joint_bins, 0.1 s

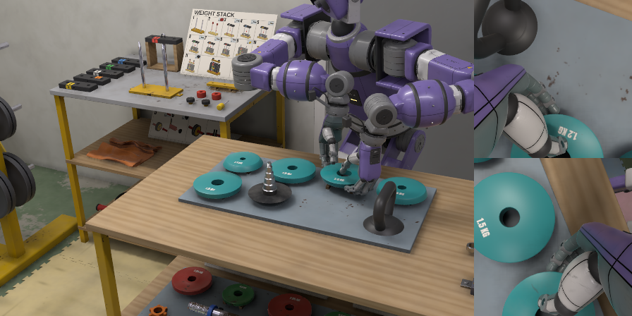R joints 115 -6 -92 107 -108 92 59, 368 177 62, 49 53 -69, -34 -61 -72, 35, tips 15 24 124, 21 71 126, 4 76 127, -13 77 123. L joints 114 83 -89 121 92 -75 113, 411 269 62, -9 -72 -68, -24 -65 72, 34, tips 15 -24 124, 21 -71 126, 4 -76 127, -13 -76 123. Torso joints 361. Base. Camera 1576 1153 831, -60 -68 -43, -74 68 -4

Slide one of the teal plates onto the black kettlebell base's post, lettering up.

131 132 132 129 131 129 125 49 128 128 128 128 127 128 128 127 128 128 127 128 134 123 128 124 132 124 129 52 128 128 128 128 128 128 128 129 128 128 129 128 128 128 128 128
